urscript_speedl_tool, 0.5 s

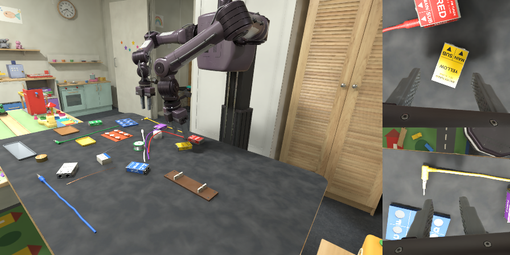R -258 311 1212, 2 100 -1, 86 -2 -51, 35. L -37 326 847, 23 96 16, 61 -1 -79, 69. Base. Camera 402, 1 33 94, 100 -3 0

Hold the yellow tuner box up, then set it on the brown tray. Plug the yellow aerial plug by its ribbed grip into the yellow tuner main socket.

speedl(in_tool([0.022, -0.074, 0.061, 0.02, -0.01, 0.33]), a=5) # right
rq_move(174) # right
speedl(in_tool([-0.040, -0.004, 0.022, -0.12, 0.12, 0.46]), a=5) # left
rq_move(94) # left
set_base([0.000, 0.000, 0.000])
